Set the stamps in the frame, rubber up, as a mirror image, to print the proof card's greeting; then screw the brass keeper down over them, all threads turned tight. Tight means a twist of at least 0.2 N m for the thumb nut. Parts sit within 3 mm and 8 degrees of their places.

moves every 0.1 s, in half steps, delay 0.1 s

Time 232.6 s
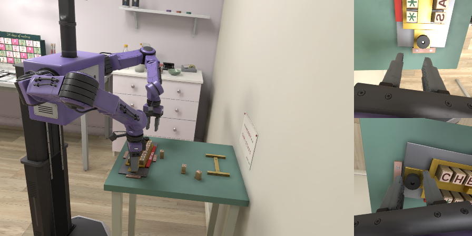C522 R469661493500600500459500591037e437559430 L482648565500600500403500525037e463566642

hold
hold
hold
hold
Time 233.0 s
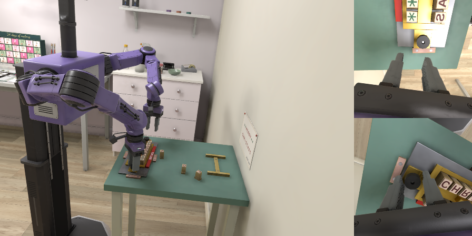C522 R469660493500600500448500585037e437558430 L482648565500600500403500525037e463566642

hold
hold
R500502500
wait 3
R500500500500500500463
hold
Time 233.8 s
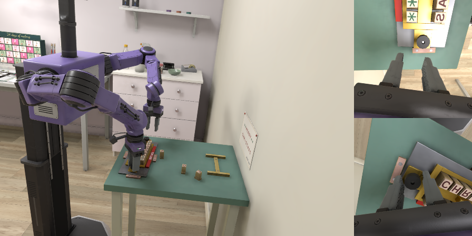C522 R469661493500600500448500585037e438558431 L482648565500600500403500525037e463566642

hold
hold
R499500498500504500500
R499500498500528500500
R499500498500560500500
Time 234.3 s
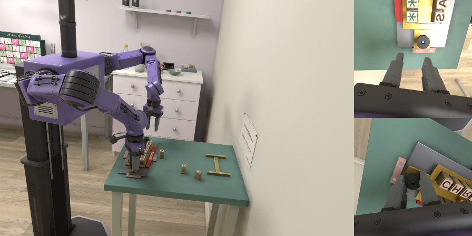C522 R469661492500600500449500586027e437559430 L482648565500600500403500525037e463566642

R498500501500594500500
R498500501500616500500
R500500500500626500500e493522485
R500500500500632500500
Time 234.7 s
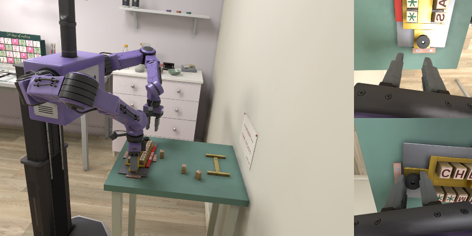C522 R469661492500600500504500600027e437561429 L482648565500600500403500525037e463566642

R500500500500632500500
R500500500500634500500
R498500501500634500500
R498500501500634500500
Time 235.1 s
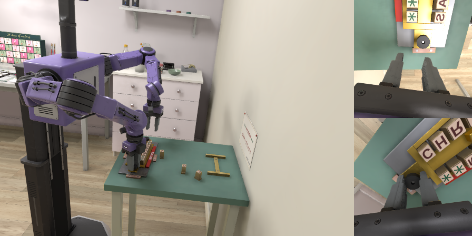C522 R469661492500600500575500567027e436565427 L482648565500600500403500525037e463567643

R498500501500634500500
R500500500500634500500e493530485
R500500500500634500500
R500500500500634500500
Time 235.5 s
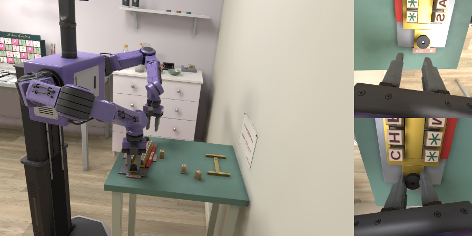C522 R469661492500600500600500492027e435570425 L482648565500600500403500525037e463566642

R500500500502632499500
R500500500502632499500
R500500500500634500500
R498500501500634500500
